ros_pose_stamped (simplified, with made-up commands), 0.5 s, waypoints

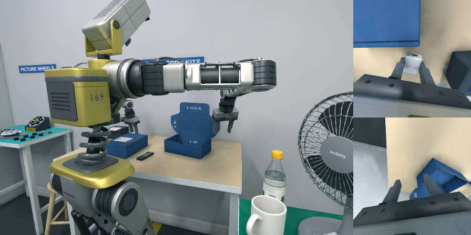R 484 -294 166, 30 20 -93, -63 78 -4, 60. L 542 341 58, 17 -7 -98, 13 99 -5, 37. Base. Camera -439 -567 415, 85 49 -19, 50 -87 -1
right_pose: {position: {x: 0.4837, y: -0.2940, z: 0.1662}, orientation: {x: -0.329, y: 0.926, z: 0.042, w: 0.178}}
right_gripper: {position: 0.0600}
left_pose: {position: {x: 0.5415, y: 0.3415, z: 0.0583}, orientation: {x: 0.062, y: 0.994, z: -0.032, w: 0.088}}
left_gripper: {position: 0.0367}
base: {forward: 0.0000, left: 0.0000, turn_left: 0.000}

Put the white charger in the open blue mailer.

right_pose: {position: {x: 0.4838, y: -0.2942, z: 0.1657}, orientation: {x: -0.329, y: 0.926, z: 0.042, w: 0.178}}
left_pose: {position: {x: 0.5373, y: 0.2547, z: 0.1110}, orientation: {x: 0.002, y: 0.996, z: -0.022, w: 0.087}}
left_gripper: {position: 0.0329}
base: {forward: 0.0001, left: 0.0000, turn_left: 0.000}
